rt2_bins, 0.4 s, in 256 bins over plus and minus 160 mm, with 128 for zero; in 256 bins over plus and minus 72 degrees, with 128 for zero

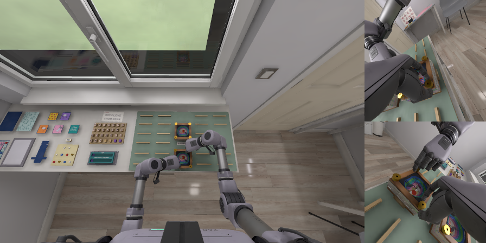R 339 -57 75, 0 4 -100, -24 97 4, 14, tips 14 27 124, 22 66 124, 5 45 64, -12 42 57, -28 40 51. L 236 49 75, 1 -4 -100, -19 98 -4, 14, tips 16 -26 124, 22 -66 125, 5 -44 64, -12 -42 57, -28 -40 52. Base. Head 0 69. Camera 216 0 924, 36 0 -93, 0 -100 0

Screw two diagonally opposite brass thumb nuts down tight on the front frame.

0 127 131 129 129 128 182 217 129 127 128 128 129 128 128 128 134 128 127 133 128 127 132 128 128 129 128 128 176 215 128 128 128 128 127 128 128 128 132 128 129 132 128 129 132 128 128 128 128 128
